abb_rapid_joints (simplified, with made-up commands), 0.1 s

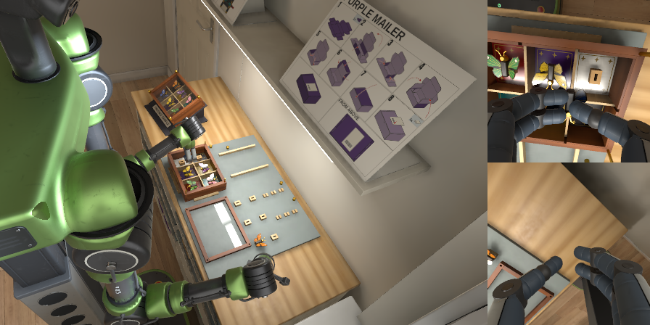R joints 17 -11 124 35 -91 125, 413 -257 965, 1 0 -100, -70 -71 -1, 14, tips 0 -16 146, 12 15 147, -12 15 147. L joints 16 -7 109 -36 -91 -110, 402 375 900, -1 -5 -100, -2 100 -5, 1, tips 0 9 129, 12 -9 131, -12 -9 130. Torso joints 725. Base. Camera 108 -543 1982, 36 56 -75, 90 -42 11
T_ROB_R: MoveAbsJ [17.3,-11.4,123.9,35.1,-90.8,124.6], v10, fine, tool0;
T_ROB_R: g_MoveTo 14.0;
T_ROB_R: Set_thumb [0.0,-16.4,145.9];
T_ROB_R: Set_index [11.5,14.8,146.5];
T_ROB_R: Set_middle [-11.5,14.6,146.6];
T_ROB_L: MoveAbsJ [16.4,-6.6,109.0,-35.5,-91.2,-109.8], v10, fine, tool0;
T_ROB_L: g_MoveTo 1.2;
T_ROB_L: Set_thumb [0.0,9.0,128.5];
T_ROB_L: Set_index [11.5,-9.1,130.7];
T_ROB_L: Set_middle [-11.5,-9.4,129.9];
Set_torso [725.3];
Set_base [0.0,0.0,0.0];

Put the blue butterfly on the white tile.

T_ROB_R: g_MoveTo 13.8;
T_ROB_R: Set_thumb [0.0,-16.3,146.0];
T_ROB_R: Set_index [11.5,14.5,146.5];
T_ROB_R: Set_middle [-11.5,14.0,146.6];
T_ROB_L: MoveAbsJ [23.3,-7.0,107.2,-34.5,-85.3,-114.1], v300, fine, tool0;
T_ROB_L: g_MoveTo 0.0;
T_ROB_L: Set_thumb [0.0,5.0,125.5];
T_ROB_L: Set_index [11.5,-6.3,129.4];
T_ROB_L: Set_middle [-11.5,-7.4,129.9];
Set_base [0.0,-0.1,0.0];
